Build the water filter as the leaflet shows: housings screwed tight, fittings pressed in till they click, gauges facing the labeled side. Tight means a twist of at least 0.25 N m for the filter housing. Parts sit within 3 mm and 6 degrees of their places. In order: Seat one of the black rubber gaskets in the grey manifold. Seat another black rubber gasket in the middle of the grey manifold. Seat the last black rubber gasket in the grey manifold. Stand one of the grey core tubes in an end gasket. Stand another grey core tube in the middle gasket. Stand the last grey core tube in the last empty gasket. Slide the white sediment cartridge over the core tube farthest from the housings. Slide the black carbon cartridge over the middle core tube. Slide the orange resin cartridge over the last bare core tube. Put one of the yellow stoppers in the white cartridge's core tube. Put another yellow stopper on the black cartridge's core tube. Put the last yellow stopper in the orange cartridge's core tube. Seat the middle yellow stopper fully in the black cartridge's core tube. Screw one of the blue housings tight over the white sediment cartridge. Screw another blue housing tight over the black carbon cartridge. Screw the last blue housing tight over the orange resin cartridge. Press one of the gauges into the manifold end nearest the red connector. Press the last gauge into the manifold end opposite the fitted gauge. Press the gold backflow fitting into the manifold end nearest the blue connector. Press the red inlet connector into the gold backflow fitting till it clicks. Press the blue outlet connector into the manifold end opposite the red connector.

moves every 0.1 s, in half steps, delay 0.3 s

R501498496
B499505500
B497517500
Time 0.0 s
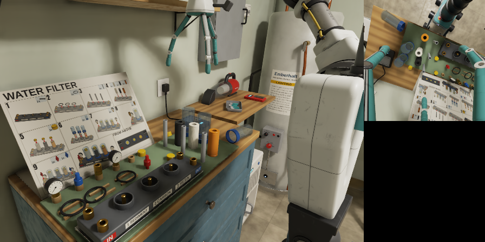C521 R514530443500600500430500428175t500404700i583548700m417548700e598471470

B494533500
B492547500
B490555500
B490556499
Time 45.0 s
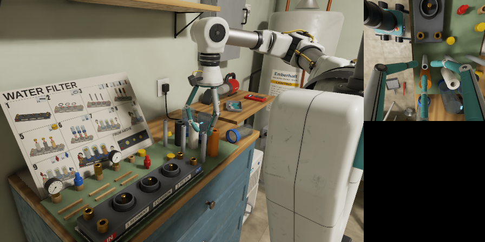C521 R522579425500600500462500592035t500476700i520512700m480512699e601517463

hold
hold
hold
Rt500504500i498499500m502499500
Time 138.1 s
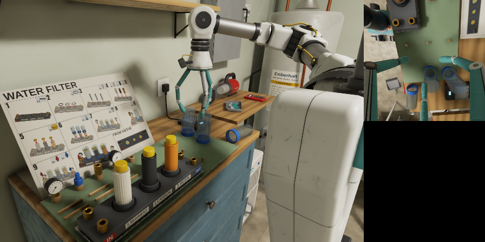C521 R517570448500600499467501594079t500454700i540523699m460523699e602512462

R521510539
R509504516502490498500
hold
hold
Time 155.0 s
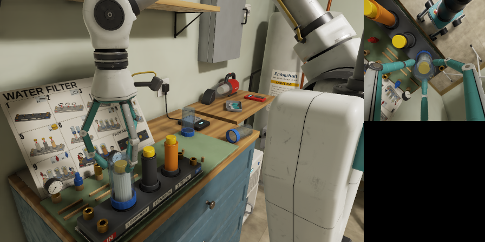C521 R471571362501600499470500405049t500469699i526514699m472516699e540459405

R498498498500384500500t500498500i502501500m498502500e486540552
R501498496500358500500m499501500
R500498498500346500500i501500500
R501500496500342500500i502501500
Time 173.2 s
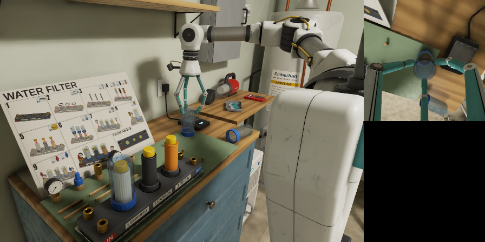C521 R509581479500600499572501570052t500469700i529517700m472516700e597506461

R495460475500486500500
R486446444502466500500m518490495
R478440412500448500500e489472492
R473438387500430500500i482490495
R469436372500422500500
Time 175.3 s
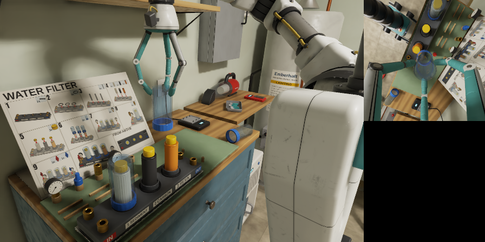C521 R489541401500600500420500560049t500470698i528516699m473516699e564483447

R490504445498468500500
R495504473
hold
hold
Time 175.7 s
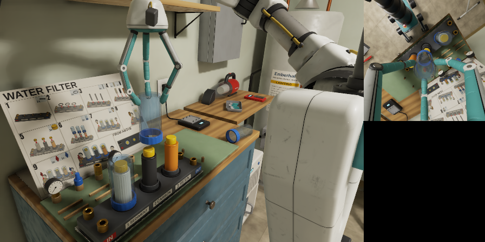C521 R484541382501600500403500523049t500470698i528516699m473516699e550482440

hold
R498504498
R498514500
R498534500
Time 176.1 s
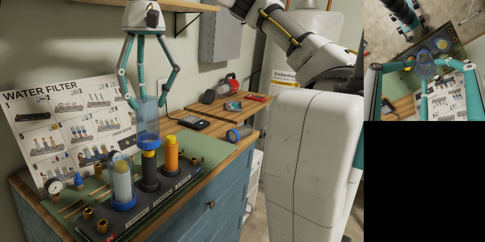C521 R484542379501600500401501516049t500470698i528516699m473516699e548482439

R498554500t500512498i481491495m518489495
R500572498
R501582496e491536517
R501584496e493536517
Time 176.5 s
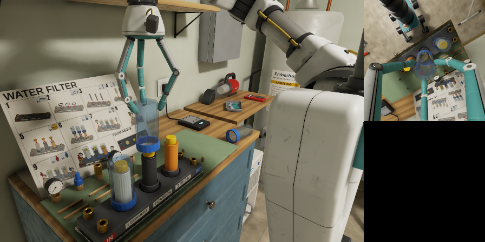C521 R484545379500600500401501516049t500470698i528516699m473516699e548484439

R501580496e493534515
R501568496
R501556496
R501540496
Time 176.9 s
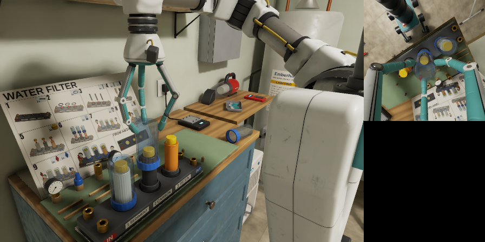C521 R484558379501600500401501516049t500470699i527516699m473515699e546489442

R501530496
R500520498
R498512498
hold
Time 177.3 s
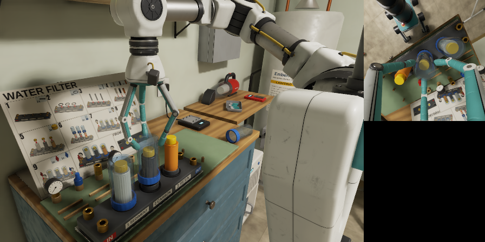C521 R484567379501600500401501516049t500470699i527516699m473515699e545493443

hold
Ri483491495m519492495
R499498496
hold
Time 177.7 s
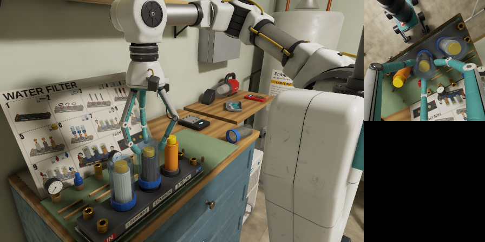C521 R484570379501600500401501516049t500469699i527516699m473514699e544495444

hold
R498498498500522500500
R498498498500550500500
R499498496502590500500e511474494
R499498496502622500500e516460489
R499498496502644500500
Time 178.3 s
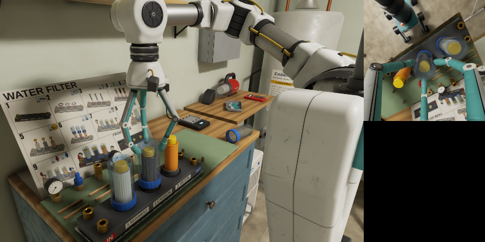C521 R484570379501600500402501521049t500470699i527515699m473515699e544495444

R498498498500652502500e522450482
R498498498500656502500
R498498498500656500500m518490495
R498498498500658500500e521448475
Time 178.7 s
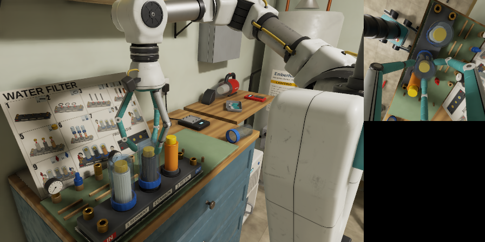C521 R484570379501600500435501576049t500470699i527515699m473516699e545489442

R498498498500658500500
R498498498502658500500e521440465
R498498498502656500500
R498498498502656500500e518440457
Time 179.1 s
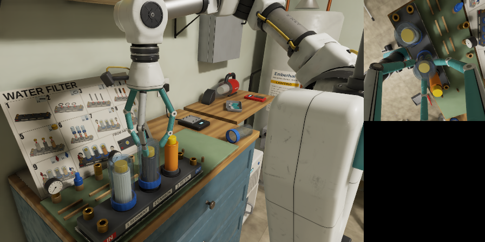C521 R484570379500600499515501599049t500470699i527515699m473515699e548482438

R498498498500656500500
R500498498500658500500e520440449
R500498498500658500500
R500498498502656500500
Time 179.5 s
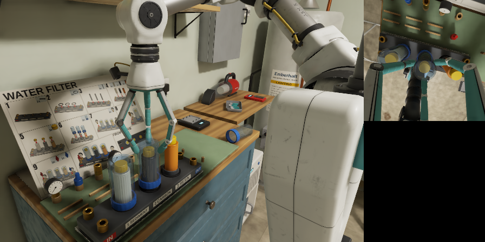C521 R484570379500600500585500553049t500470699i527516699m473515699e551472432

R500498498502656500500e511458451
R500498498500656500500e505478472
R500498498500658500500t500513497i481492495m518489495e502494492
R500498498500658500500e500500502
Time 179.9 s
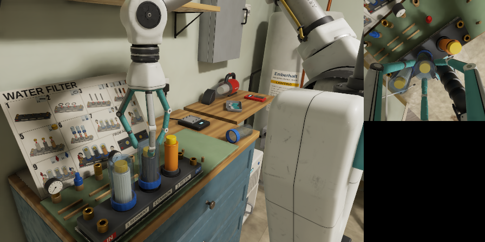C521 R483570379500600500595500470049t500470699i528516699m473516699e553463423

R501498496500656500500e498502502
R501498496500656500500e498500500
R501498496500648500500e499498494
R499498496500610500500
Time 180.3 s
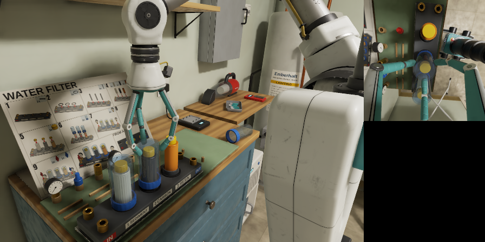C521 R483570380500600500538500408049t500470699i527516699m473516699e554460420

hold
hold
hold
R499498496500502500500
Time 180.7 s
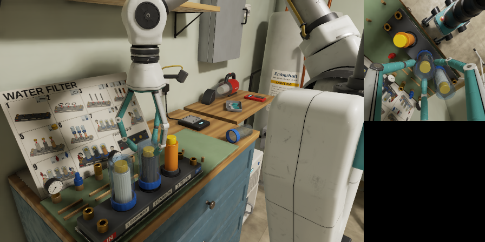C521 R484570380500600500466500406049t500470699i527516699m473515699e554459419

hold
hold
R499498496500496500500t500506499i491496498m509495498
R499498496500492500500t500501500i500500501m500500501
R499498494500478500500t500499500i501500500m499501500
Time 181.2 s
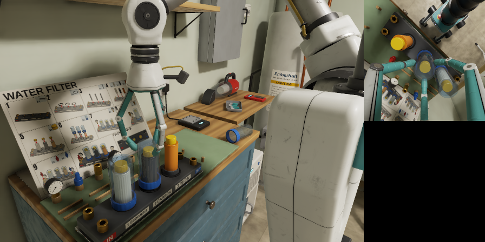C521 R484570380500600500460500408049t500470699i527516699m473515699e554458418

R501498494500460500500t500499500i501501500m499501500
R501498494500422500500t500499499i502501499m499501499
R501498496500384500500t500498500i502502500m498502500
R499500496500358500500i501501500
